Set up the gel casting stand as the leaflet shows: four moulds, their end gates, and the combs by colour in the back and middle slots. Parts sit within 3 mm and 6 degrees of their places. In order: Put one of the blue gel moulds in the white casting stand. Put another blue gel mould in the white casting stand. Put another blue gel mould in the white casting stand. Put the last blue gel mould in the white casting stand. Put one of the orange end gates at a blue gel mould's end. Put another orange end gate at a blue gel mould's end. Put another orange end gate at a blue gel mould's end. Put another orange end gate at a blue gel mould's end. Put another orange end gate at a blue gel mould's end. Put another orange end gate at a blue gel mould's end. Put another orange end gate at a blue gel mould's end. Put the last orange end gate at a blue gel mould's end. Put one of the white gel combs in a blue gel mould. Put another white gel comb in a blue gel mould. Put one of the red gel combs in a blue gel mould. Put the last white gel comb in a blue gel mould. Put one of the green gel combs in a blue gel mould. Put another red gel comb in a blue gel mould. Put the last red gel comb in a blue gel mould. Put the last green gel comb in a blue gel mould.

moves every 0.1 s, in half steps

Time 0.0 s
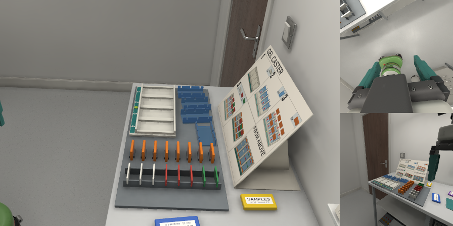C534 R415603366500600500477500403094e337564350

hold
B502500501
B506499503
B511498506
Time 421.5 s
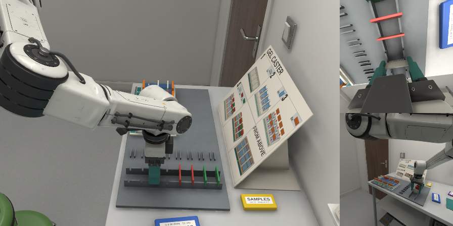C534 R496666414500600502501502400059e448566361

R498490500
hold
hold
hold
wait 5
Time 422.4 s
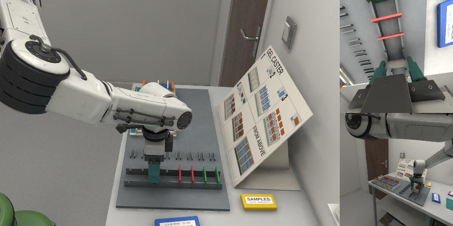C534 R496666414500600500501500400059e448564361

hold
R500468500
R501440504
R502438517
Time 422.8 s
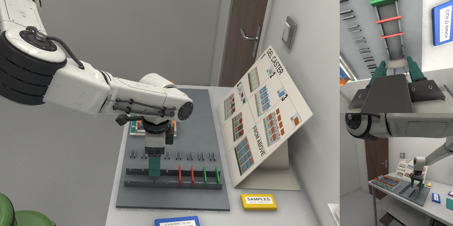C534 R496658415500600500501500400059e448560361

R505458536
R512476567
R515488593
R514496605
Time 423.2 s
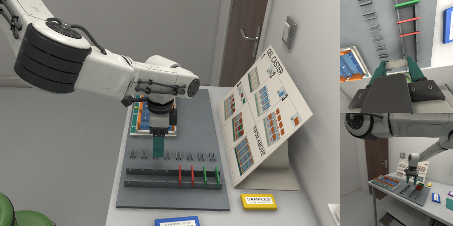C534 R498654430500600500501500400059e457558365

R512498606e579522553
R508498607e577528561
R508498607e576526567
R504500606e573520570
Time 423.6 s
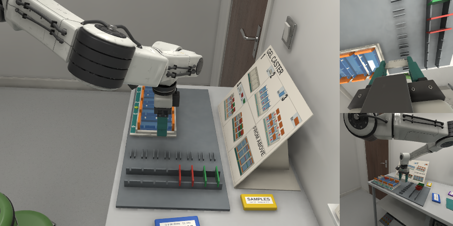C534 R500654452500600500501500400059e473563378

R502500606e569520576
R499500607e566524583
R497498607
R496498606
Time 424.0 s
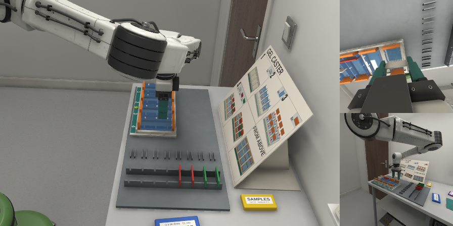C534 R499654471500600500501500400059e487567395

R491500607
R489500607
R487498606
R485500606
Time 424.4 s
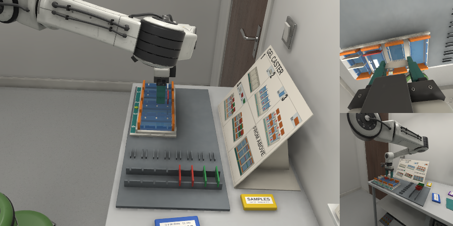C534 R496654496500600500501500400059e496570415

R484502601
R485512581e515524578
R488518557
R493514529
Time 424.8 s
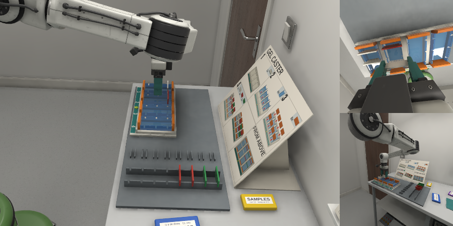C534 R493656511500600500501500400059e500574431

R498504510
hold
hold
hold
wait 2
